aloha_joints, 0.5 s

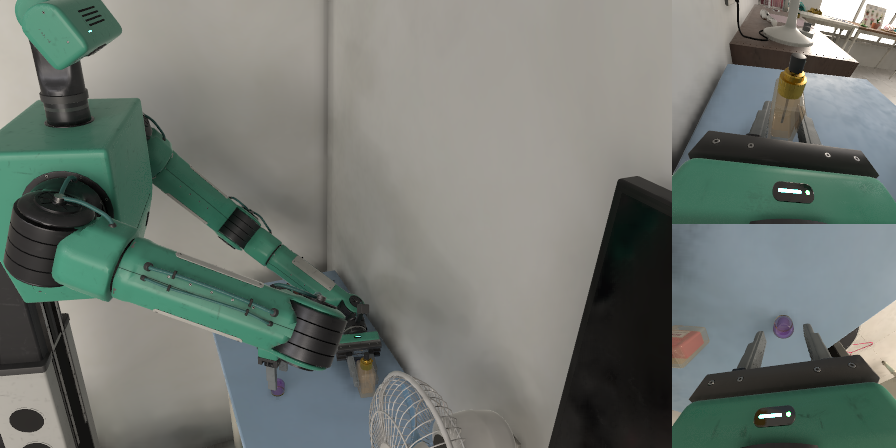R joints 69 13 -118 101 -119 64 125, 397 10 55, -1 1 -100, -43 -90 0, 56. L joints 37 16 -65 48 138 -53 66, 604 -8 34, 4 -96 -27, -100 -4 0, 36. Torso joints 783. Base. Camera 374 -1012 975, 13 88 -46, 99 -14 1
[0.650, 0.287, -1.136, 0.842, 2.404, -0.925, 1.158, 0.33, 1.204, 0.220, -2.057, 1.756, -2.072, 1.113, 2.188, 0.51, 0.783, 0.000, 0.000, 0.000]

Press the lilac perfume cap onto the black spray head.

[0.650, 0.284, -1.135, 0.838, 2.405, -0.928, 1.158, 0.24, 1.158, 0.198, -2.086, 1.677, -2.097, 1.065, 2.170, 0.43, 0.783, 0.000, 0.000, 0.000]
